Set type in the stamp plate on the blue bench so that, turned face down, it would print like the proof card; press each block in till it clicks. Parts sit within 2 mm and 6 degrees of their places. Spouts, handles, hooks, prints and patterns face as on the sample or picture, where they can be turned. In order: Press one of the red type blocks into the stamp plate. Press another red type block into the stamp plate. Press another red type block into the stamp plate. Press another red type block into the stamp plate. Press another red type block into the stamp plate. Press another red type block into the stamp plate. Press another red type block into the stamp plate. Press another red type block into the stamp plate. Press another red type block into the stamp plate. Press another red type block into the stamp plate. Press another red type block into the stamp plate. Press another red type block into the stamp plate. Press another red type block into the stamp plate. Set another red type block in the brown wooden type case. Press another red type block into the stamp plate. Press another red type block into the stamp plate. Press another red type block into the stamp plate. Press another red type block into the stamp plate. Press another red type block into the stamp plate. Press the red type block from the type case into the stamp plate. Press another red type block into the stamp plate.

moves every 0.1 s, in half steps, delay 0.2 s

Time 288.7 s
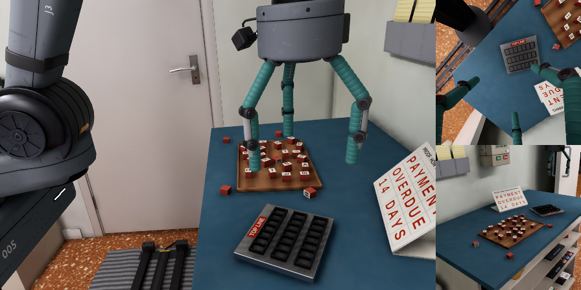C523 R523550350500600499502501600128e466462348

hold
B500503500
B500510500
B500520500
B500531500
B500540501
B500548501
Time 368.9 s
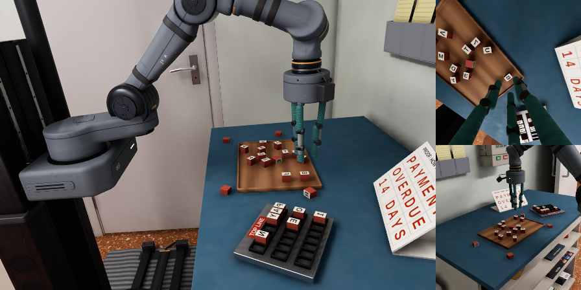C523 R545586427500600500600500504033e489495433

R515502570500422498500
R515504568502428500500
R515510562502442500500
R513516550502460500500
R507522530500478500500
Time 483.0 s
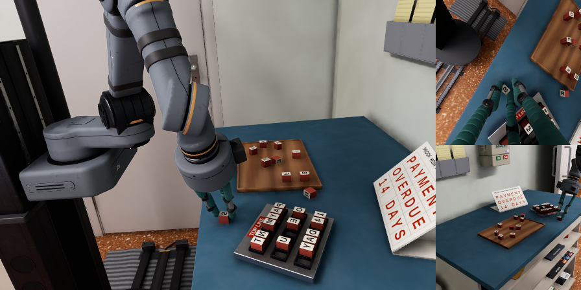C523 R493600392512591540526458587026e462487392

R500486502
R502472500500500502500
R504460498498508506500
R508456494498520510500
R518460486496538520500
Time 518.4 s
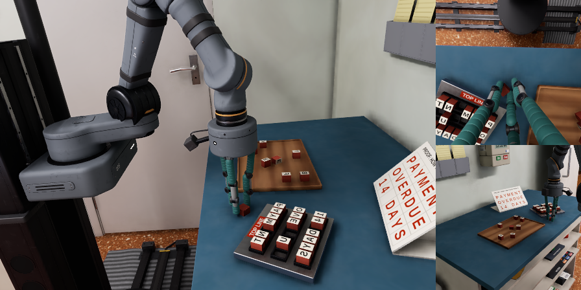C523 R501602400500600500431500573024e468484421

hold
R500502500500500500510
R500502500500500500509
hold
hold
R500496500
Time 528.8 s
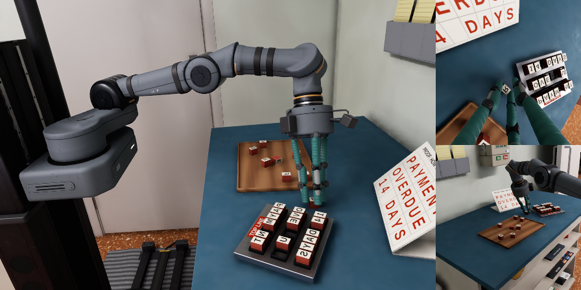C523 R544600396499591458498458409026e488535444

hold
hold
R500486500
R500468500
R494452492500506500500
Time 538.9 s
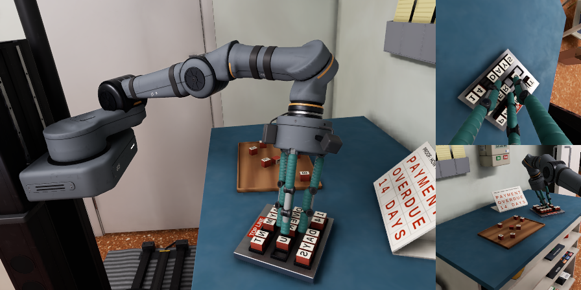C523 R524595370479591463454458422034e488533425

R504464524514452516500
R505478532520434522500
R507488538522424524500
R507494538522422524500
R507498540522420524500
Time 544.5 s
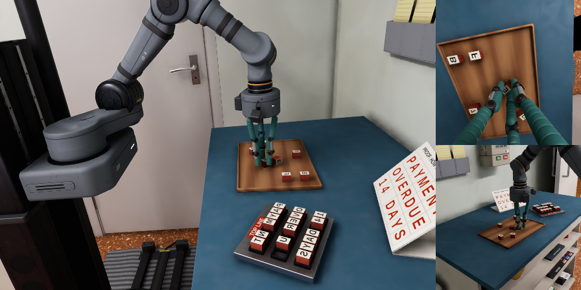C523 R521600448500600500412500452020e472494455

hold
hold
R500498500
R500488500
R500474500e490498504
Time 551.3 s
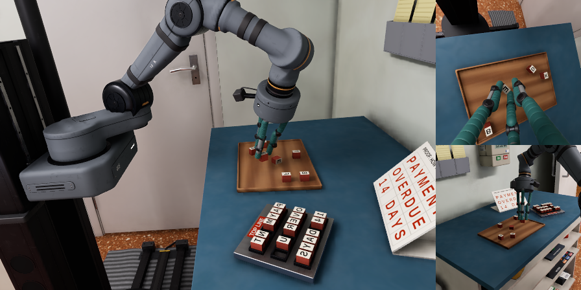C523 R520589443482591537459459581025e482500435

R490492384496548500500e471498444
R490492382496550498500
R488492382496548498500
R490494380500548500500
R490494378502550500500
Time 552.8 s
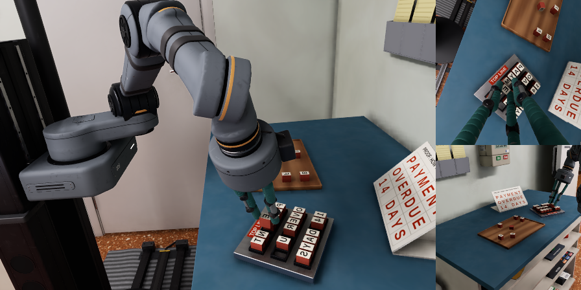C523 R514589373521590537544457579025e469505393

hold
R498510502500502500500
R498520504
R498522502
R500520500
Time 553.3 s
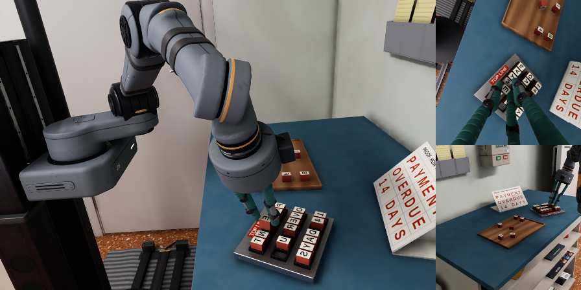C523 R513591373521591537544458579025e469506393

R500516500
R500512500
hold
hold
R500500500
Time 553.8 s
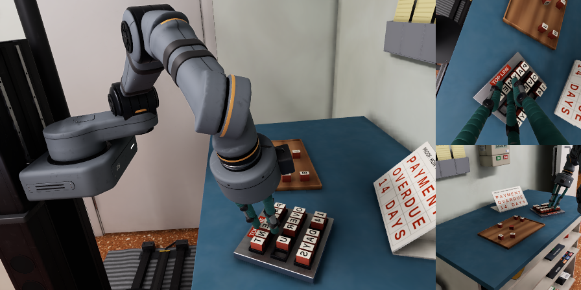C523 R513595373521591537544458579025e469508392

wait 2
R500510502
R502518502
R502522504
R502528504
hold
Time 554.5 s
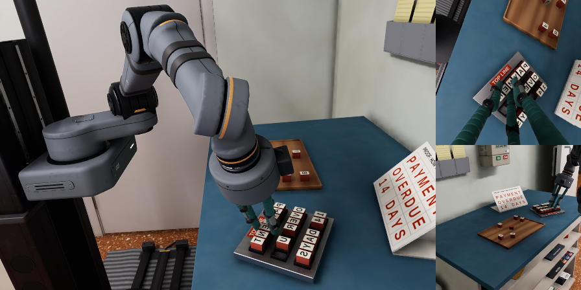C523 R513596373522591537544457579025e469508392

hold
hold
R502518504
R502508502
R500502502
R500498500
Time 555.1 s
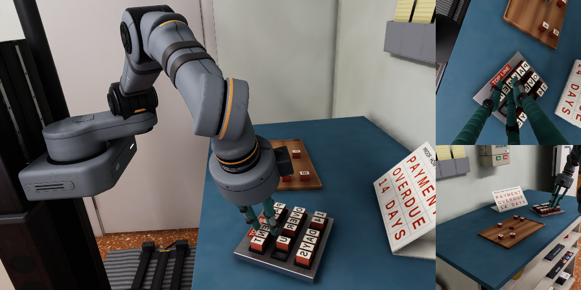C523 R513596373521591537544458579025e470508392

hold
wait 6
R500496500500500500510
R500496500500500500508
hold
hold
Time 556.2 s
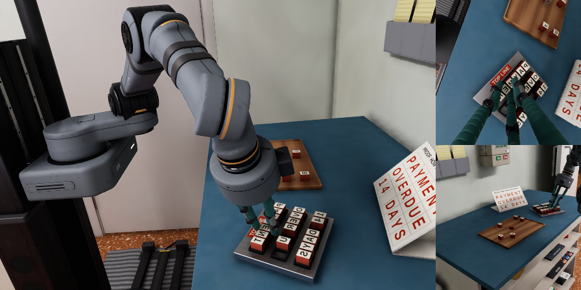C523 R513596373521591537545458579026e469508392

R500498500
R500486500
R500470504500498500500
R500458516500496500500
R501456536498490502500
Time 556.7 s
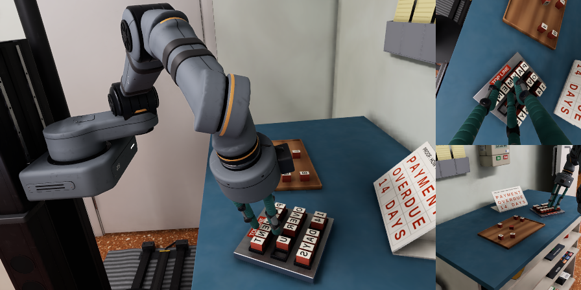C523 R513594373521591537545458579034e469507393

R505468570496480502500
R506484598496472502500
R506494614496464502500
R506500620496460502500e511488578
R506502624496460502500e509492582
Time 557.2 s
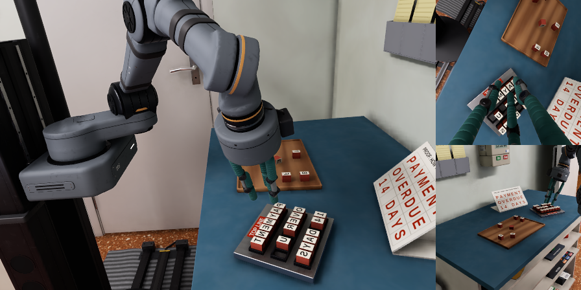C523 R514585387516592537533460585034e469499404

R506502626498460502500
R506500622500460502500
R506502620502460502500
R506502622504460502500
R506500622504460502500
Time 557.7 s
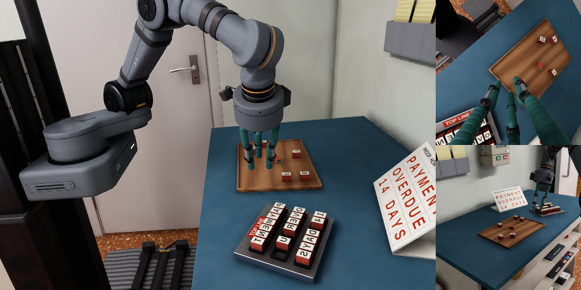C523 R516585421500593537499463593034e472496426

R506500620504460502500
R506502618506462502500
R504508608506468500500e519516554
R500516590506478500500e513520546
R497520558504488500500
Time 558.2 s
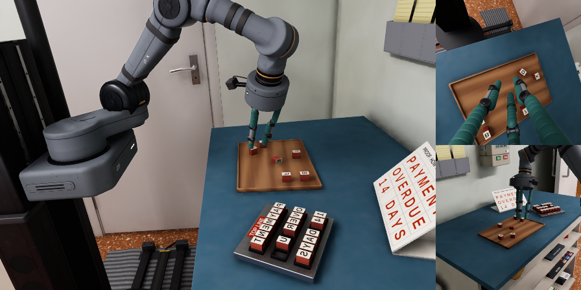C523 R517586454484592536466460585034e477497443

R497522530
R500514510
hold
hold
hold
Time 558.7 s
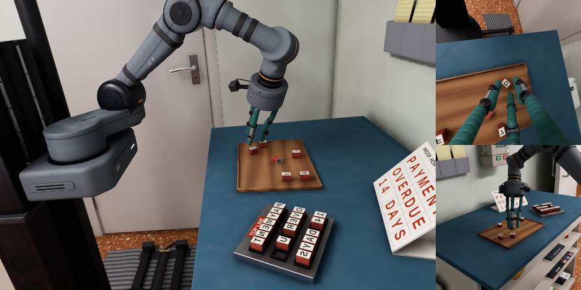C523 R517590468479591536456458580034e479500451

R498502500
R496510504
R496520510500502500500
R496526512
R494528512
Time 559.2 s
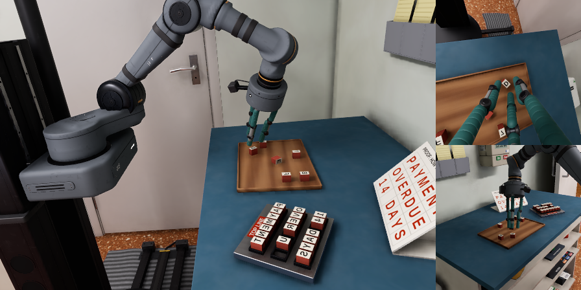C523 R517591469480591537457458580034e479500451

R494524510
R496516506
hold
R500502500
hold
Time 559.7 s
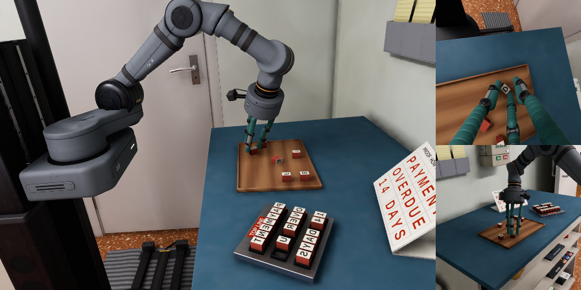C523 R515598471480591537457458580034e479503452

hold
R500502500500500500466
hold
hold
hold
hold
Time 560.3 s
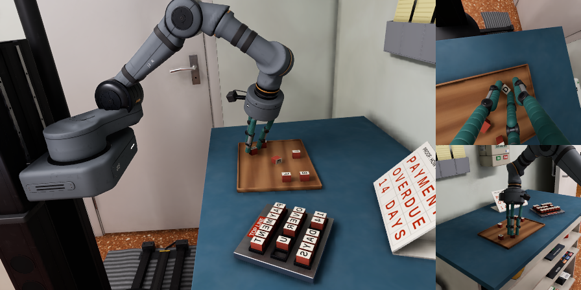C523 R515598471480591537457458580027e480503453

hold
hold
hold
hold
R500486502
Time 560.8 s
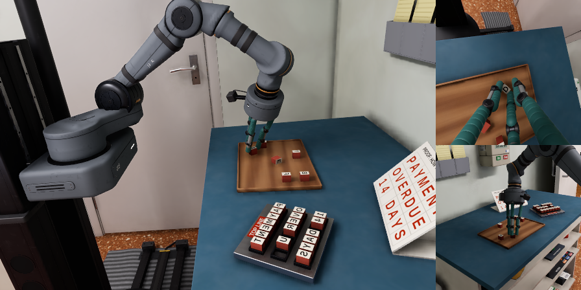C523 R515598471480591537457458580026e480503453

R500470500
R500454492498506502500
R502448482496514506500
R505458466488530512500
R507474448480546520500
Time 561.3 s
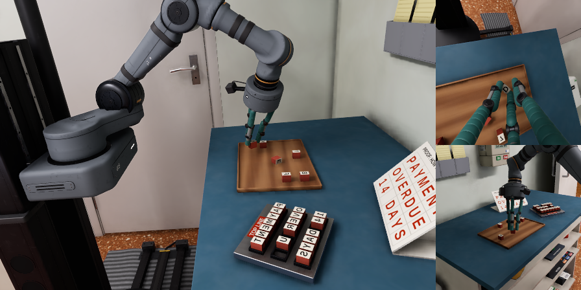C523 R515591470481591536460459582025e478500452

R509486440476562524500
R513496436472570524500
R511500434470574523500e508514486
R509502434468574521500
R509502434468574519500
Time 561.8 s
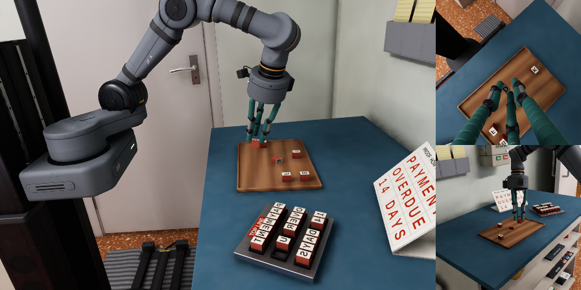C523 R518585455480594527515476596025e478498448

R511502430468576515500
R511502428468578513500
R507500428468578511500
R507500430468576509500
R507500428468578507500
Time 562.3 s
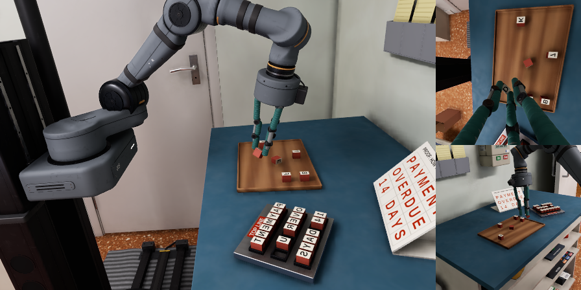C523 R521585436480597513578508562025e481501444

R505500428468578505500e504516484
R503498426468578501500e502518484
R503498428468576499500e504518484
R503498428466578497500
R501498428466578497500
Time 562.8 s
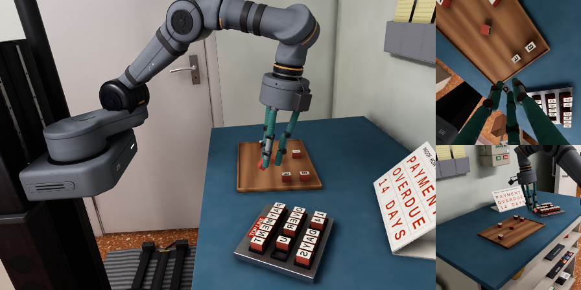C523 R522585416480598499597520489025e483505438

R499496428468576493500
R499496428468576489500
R499494430468576489500
R499496432468576487500
R499496432466576483500e500528488
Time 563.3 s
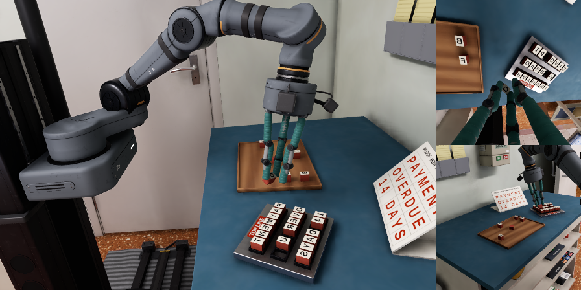C523 R522584397480597485564501423025e484509433

R495496434466576481500
R495494436468576479500
R497498434468574479500
R497504434470568479500
R499516442476554482500
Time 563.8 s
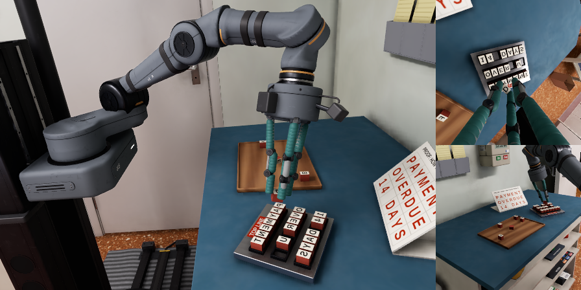C523 R521583378480593471495469405025e485515428

R501526452482536486500
R501532468490518492500
R500530486496506496500
R500518498498502498500
hold
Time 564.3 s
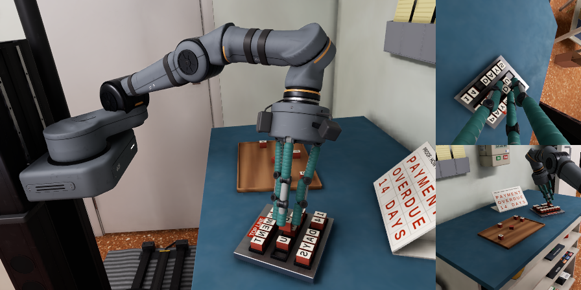C523 R521589365479591463457458420025e486524423

hold
hold
R502506500500504500500
R502512502500506500500
R502518500500504500500
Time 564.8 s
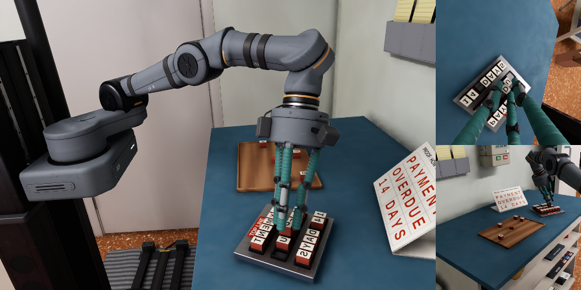C523 R521590365480591463456458421025e486525423

R500518500
R500516500
R500512500
hold
hold
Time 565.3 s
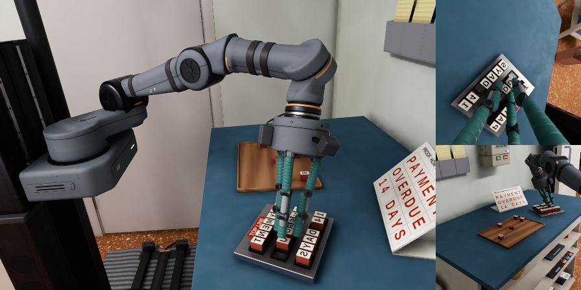C523 R522594365479591463454458422025e487528423

hold
R500510500
R498520498
R498524496
R498528496
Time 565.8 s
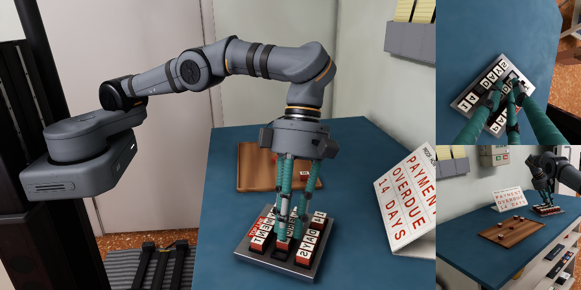C523 R522595365479590463454457422025e487529423

R498528496
hold
hold
R498518498
R498508500
R500502500
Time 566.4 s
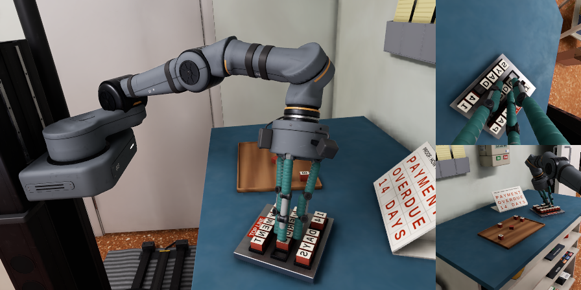C523 R522595365479590463454457422025e487529423

R500498500
hold
hold
hold
hold
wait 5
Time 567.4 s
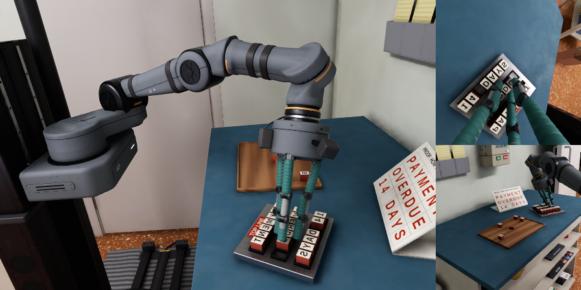C523 R522595365479591463454458422025e487529423

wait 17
R500496500502502500510
R500496500502502500508
hold
R500500502500500502500
R500498502
R498486502
R498470502
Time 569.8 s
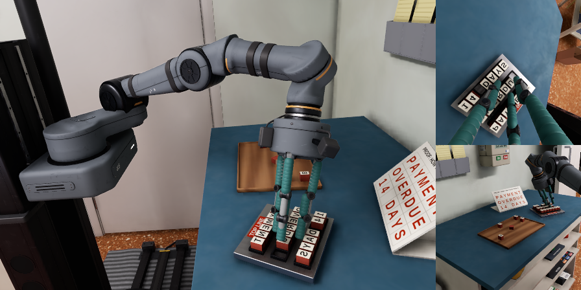C523 R522595365479591464453458422036e487528423

R502458514502496500500
R505458532506490500500
R509470562512482502500
R511484586518474504500
R514494602520466504500e487482546
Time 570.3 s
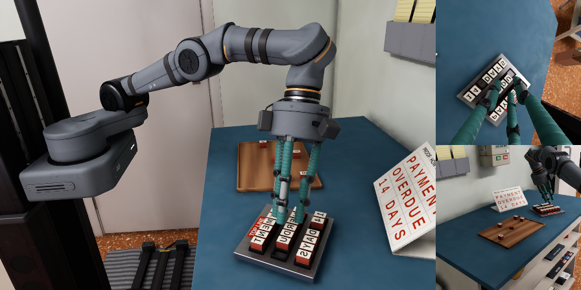C523 R522587369480591464456459420034e486523425

R516500610522462502500
R516504614522460502500
R516504614522458500500
R518504614522460498500
R516502612520460498500
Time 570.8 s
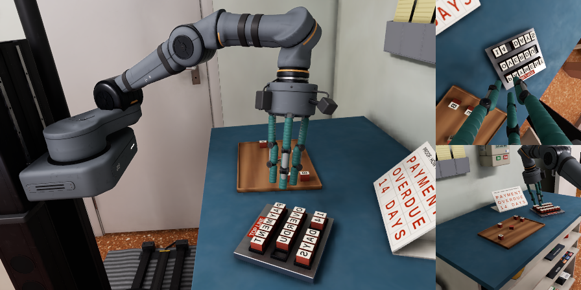C523 R526585396486596476486474404034e482517437

R516502612520460498500
R518504614520458496500e485498542
R518504614518458494500
R514504608516462492500
R512512592512472494500
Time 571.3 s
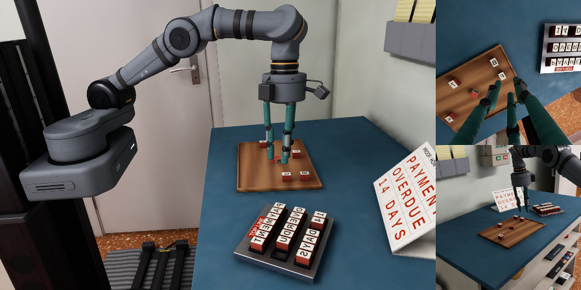C523 R531586428495599491525493403034e478514450

R511518568508482496500
R507524540
R502524516502498498500
R500514504
hold
